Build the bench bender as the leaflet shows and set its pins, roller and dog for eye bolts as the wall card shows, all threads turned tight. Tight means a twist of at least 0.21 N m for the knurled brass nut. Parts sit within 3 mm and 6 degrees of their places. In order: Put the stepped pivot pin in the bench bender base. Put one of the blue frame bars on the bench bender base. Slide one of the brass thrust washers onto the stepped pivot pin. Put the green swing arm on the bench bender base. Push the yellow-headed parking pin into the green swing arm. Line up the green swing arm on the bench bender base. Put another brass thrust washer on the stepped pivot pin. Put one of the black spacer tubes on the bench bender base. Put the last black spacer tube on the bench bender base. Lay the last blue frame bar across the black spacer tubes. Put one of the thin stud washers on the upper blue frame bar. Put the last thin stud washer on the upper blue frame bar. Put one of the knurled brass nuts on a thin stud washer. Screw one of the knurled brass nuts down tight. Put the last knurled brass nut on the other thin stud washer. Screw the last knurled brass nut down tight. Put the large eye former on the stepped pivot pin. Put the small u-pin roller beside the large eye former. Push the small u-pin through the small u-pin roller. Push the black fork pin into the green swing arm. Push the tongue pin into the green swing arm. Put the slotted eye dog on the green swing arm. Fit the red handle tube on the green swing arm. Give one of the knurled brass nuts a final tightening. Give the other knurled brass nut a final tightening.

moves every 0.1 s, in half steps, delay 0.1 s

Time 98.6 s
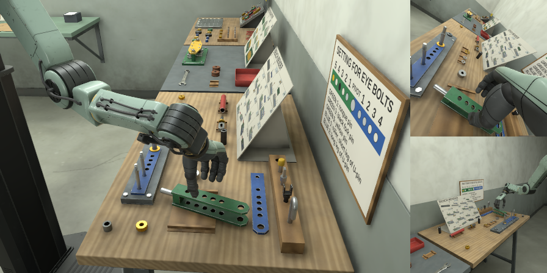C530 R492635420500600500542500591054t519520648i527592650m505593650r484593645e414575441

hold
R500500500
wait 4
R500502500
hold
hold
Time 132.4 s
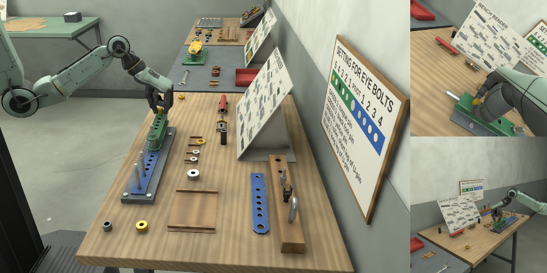C530 R455632523497600502600503491005t520538648i522570650m508553585r487548576e352606492

Rm500500496r500500497
Ri501488496m500500496r500501497
hold
R500498500501500502500m500500496r500501497
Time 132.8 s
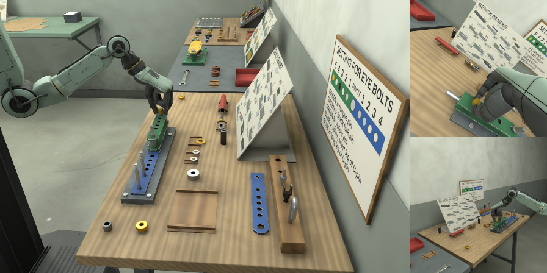C530 R455632523497600502600503491005t520538648i522571651m508553581r487549572e352606492

R502496499499500504500
R504496499499500504500m500501497r500501497
R506498498
R504500499
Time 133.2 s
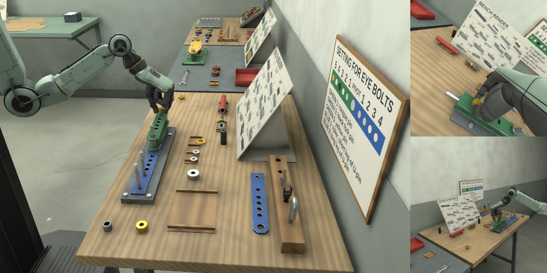C530 R456632523494600502599506491005t519538648i521570650m508553577r487550569e354606492

Rm500500499r500501499
R502502499
R500506500
R500508500
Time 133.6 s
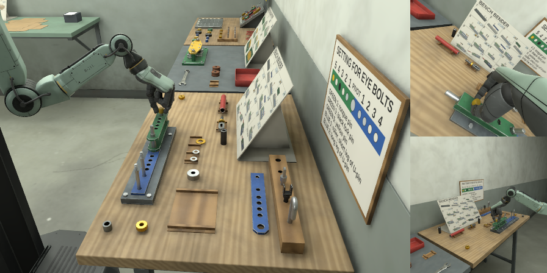C530 R456632523494600502599506491005t519537649i521570650m508554576r487551567e354606492

R500512500
R497512499
hold
R500510500
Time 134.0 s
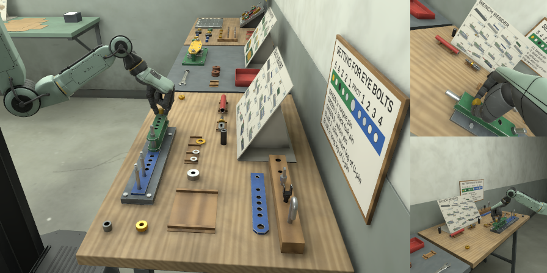C530 R456633523495600502599505491005t519537649i521570650m508554576r487551567e353606492

hold
hold
R500500500500500500500
hold
